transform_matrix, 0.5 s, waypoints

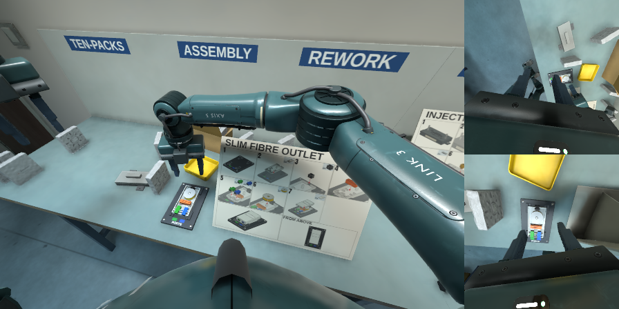R 455 130 134, 1 0 -100, 8 -100 0, 62. L 391 382 325, 1 -1 -100, 77 -64 1, 45. Base. Head 0 43. Camera 112 0 523, 73 0 -68, 0 -100 0
right matrix: 0.997 0.080 0.011 0.455 0.080 -0.997 0.001 0.130 0.011 0.000 -1.000 0.134; gripper: 0.062
left matrix: 0.641 0.768 0.005 0.391 0.768 -0.641 -0.007 0.382 -0.002 0.008 -1.000 0.325; gripper: 0.045
base: 0.000 0.000 0.000
head: -0.001 0.750

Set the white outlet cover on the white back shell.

right matrix: 0.784 0.621 0.008 0.463 0.621 -0.784 0.001 0.098 0.007 0.004 -1.000 0.239; gripper: 0.068
left matrix: 0.641 0.768 0.005 0.391 0.768 -0.641 -0.006 0.382 -0.001 0.008 -1.000 0.325
